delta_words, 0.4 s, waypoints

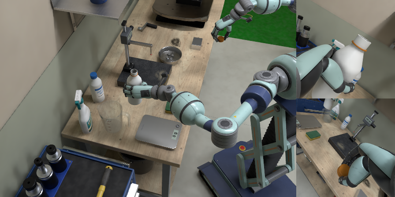R 372 1089 1341, 0 100 -1, -100 0 -10, 28, tips 15 25 124, 24 68 126, 6 67 125, -10 43 56. L -103 1084 1007, -43 42 80, 90 9 43, 45, tips 15 -12 123, 21 -71 124, 5 -74 124, -13 -79 121. Camera 1362, -2 76 64, 100 2 0

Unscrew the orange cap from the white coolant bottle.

R down 1 close 14t502520494i498489497m500493497r500499500 L left 75 down 12 near 68 tipnear 8 ccw 8 tipleft 4 close 15t502467494i500518496m500509497r501510498
